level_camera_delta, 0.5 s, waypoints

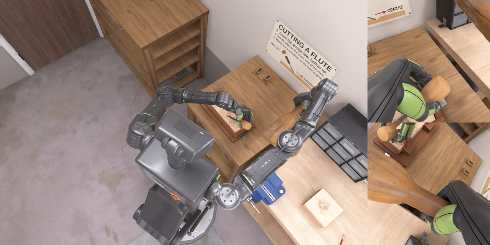R 547 1174 583, 24 90 -36, -56 43 71, 0, tips 13 47 120, 20 42 122, 4 47 123, -12 47 122, -27 47 108. L 295 1293 583, 17 87 -46, -88 -7 -48, 32, tips 16 -21 124, 22 -69 126, 5 -67 125, -13 -63 121, -27 -64 109. Base. Camera 2278, -2 91 42, 100 2 0

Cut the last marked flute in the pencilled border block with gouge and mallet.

R497499497499500502500t514534478i497472479m501490494r500501500l500500500 L500500501500500500485t505461485i499522493m500510497r501504499l500500500 B500500500
